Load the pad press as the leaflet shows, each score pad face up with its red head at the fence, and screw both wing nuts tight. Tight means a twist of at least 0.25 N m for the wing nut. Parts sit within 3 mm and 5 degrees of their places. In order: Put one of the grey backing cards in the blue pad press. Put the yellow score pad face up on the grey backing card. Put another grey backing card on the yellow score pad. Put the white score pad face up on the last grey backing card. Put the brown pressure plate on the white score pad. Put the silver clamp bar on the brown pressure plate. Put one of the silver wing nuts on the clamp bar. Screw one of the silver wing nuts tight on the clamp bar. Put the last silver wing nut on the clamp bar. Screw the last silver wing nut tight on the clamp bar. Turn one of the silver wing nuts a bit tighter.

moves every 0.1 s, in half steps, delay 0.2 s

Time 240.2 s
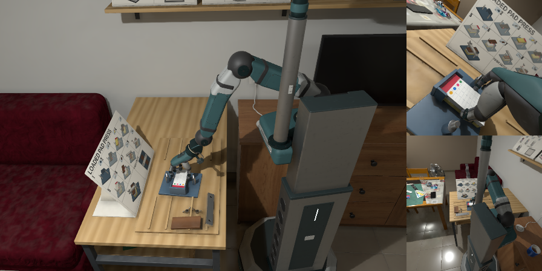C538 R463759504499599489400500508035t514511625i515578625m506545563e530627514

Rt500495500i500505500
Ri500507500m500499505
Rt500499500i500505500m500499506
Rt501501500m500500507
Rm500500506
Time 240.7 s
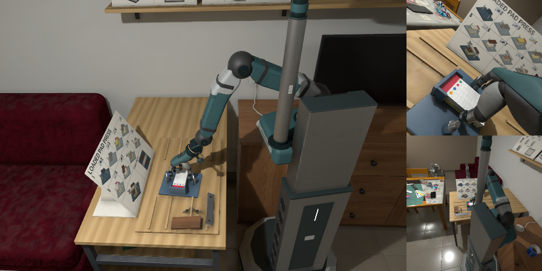C538 R463759504499599489400500508042t514507625i515584625m506544565e530627514

R501496502m500500505
R500488503t500499500i500501500
R501476510503500500500m500500502
R503464516t500495500i501505500
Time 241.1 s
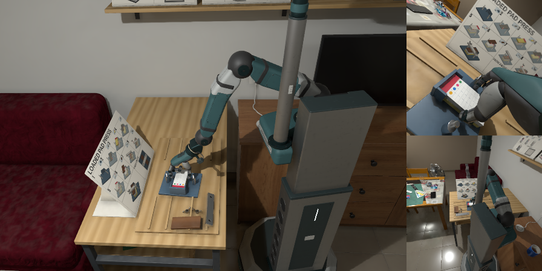C538 R463758504499599489400500508041t515508625i515585625m506544573e530626514

R507446518500502500500
R513430515498506501500i500504500
R521426506491512505500
R529432493482520507500
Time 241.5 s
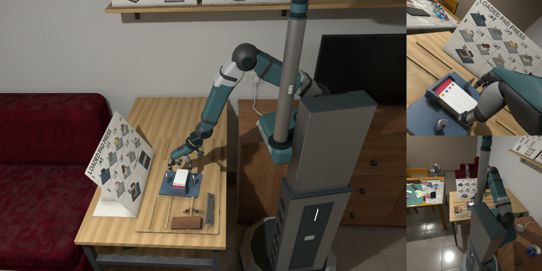C538 R465747507498599489400499509048t515504625i515590625m506544574e536617516

R537456484471530509500
R541482480462538512500
R543508479461538513500
R541524480465530512500
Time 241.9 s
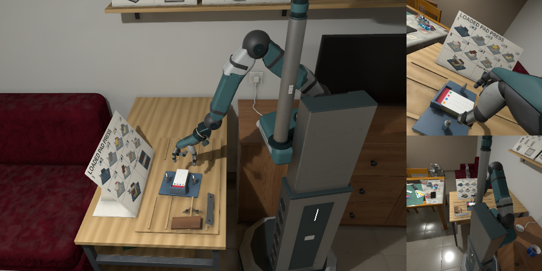C538 R471737505489596475404496527049t515503625i515590625m506544574e542609516

R531530484475520508500
R519526489487510503500
R510516494493504501500
hold
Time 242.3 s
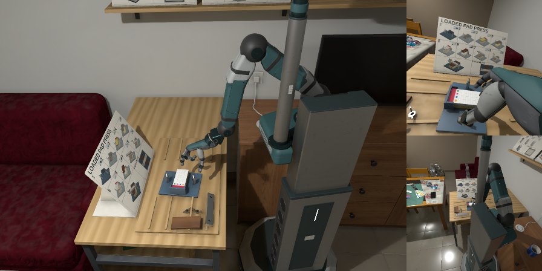C538 R478741500475587457412498547049t515503625i515590625m506544574e539612514

R502502499500500500500
hold
R500500500
hold
hold
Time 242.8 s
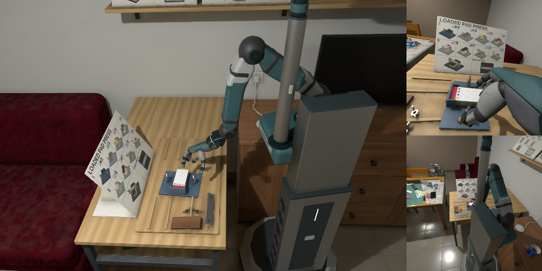C538 R478742500475586456412498547049t515503625i515590625m506544574e539613514

hold
R498500501
hold
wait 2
B498500499
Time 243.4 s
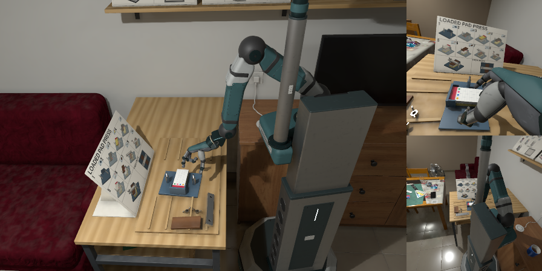C538 R478742500475587457412498547049t515503625i515590625m506544574e539613514

B491500495
B482500489
B472500484
B463501479
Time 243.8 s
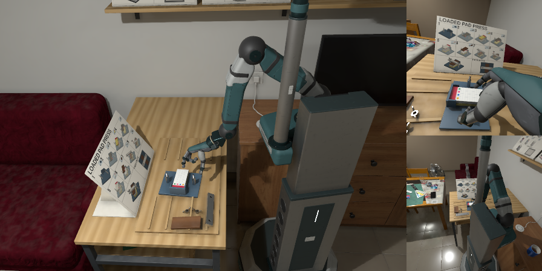C538 R478742498474586457413498549049t515503625i515590625m506544574e539613511

B455501473
R501498502 B448501470
B442502467
B437502463
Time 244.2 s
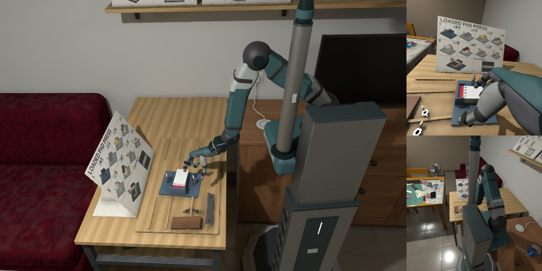C538 R480742491472586458416498554049t515503625i515590625m506544574e541613502

B434502463
B432502462
B431503460
B431503460
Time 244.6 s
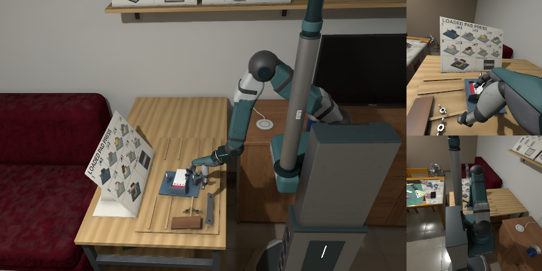C538 R482742477467587462422498563049t515503625i515590625m506544574e544613482

B433502463
B437502466
B442502467
B448502470
